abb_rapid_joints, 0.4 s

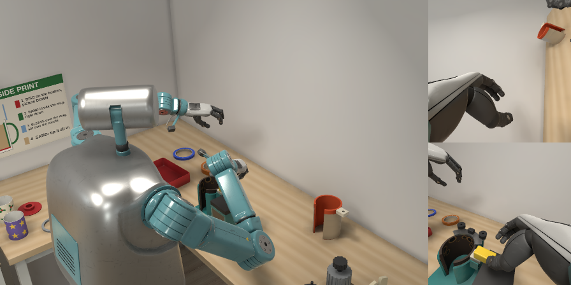R joints 51 12 -51 121 21 -93 77, 457 46 210, 5 50 -87, 100 -1 5, 42, tips 15 18 124, 21 75 125, 4 75 125. L joints 104 73 -99 111 51 -26 14, 592 307 286, 62 8 -78, -63 65 -42, 40, tips 15 -19 124, 24 -74 125, 6 -74 125. Torso joints 323. Base. Camera -464 -1164 1172, 51 72 -47, 80 -60 -5
T_ROB_R: MoveAbsJ [51.0,11.9,-51.3,121.2,21.1,-92.6,77.3], vmax, fine, tool0;
T_ROB_R: g_MoveTo 42.1;
T_ROB_R: Set_thumb [15.3,18.3,124.2];
T_ROB_R: Set_index [21.1,75.3,125.3];
T_ROB_R: Set_middle [4.1,75.5,125.2];
T_ROB_L: MoveAbsJ [104.1,72.7,-99.0,111.0,51.4,-25.8,14.4], vmax, fine, tool0;
T_ROB_L: g_MoveTo 39.6;
T_ROB_L: Set_thumb [15.4,-19.4,124.3];
T_ROB_L: Set_index [23.6,-73.9,125.2];
T_ROB_L: Set_middle [5.9,-74.1,125.3];
Set_torso [322.9];
Set_base [0.0,0.0,0.0];

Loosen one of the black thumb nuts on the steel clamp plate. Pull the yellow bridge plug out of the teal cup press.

T_ROB_R: MoveAbsJ [50.8,12.0,-51.4,121.2,21.0,-92.4,77.3], vmax, fine, tool0;
T_ROB_R: g_MoveTo 42.5;
T_ROB_R: Set_thumb [15.5,18.1,124.2];
T_ROB_R: Set_index [21.0,75.8,125.2];
T_ROB_R: Set_middle [4.2,75.6,125.1];
T_ROB_L: MoveAbsJ [107.1,62.4,-103.2,106.3,84.0,-39.2,0.2], vmax, fine, tool0;
T_ROB_L: g_MoveTo 39.7;
T_ROB_L: Set_thumb [15.3,-18.6,124.3];
T_ROB_L: Set_index [23.9,-73.4,125.6];
T_ROB_L: Set_middle [5.9,-74.3,125.4];
Set_torso [324.2];
Set_base [0.0,-0.1,0.0];
